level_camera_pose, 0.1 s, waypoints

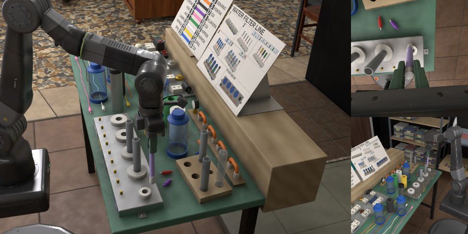R -51 743 948, 0 100 2, 30 1 -95, 15. Base. Camera 957, 1 56 83, 100 -2 0
R487686487500600502530501405015 B500500500

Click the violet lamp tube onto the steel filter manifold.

R482687484500600501531501405011
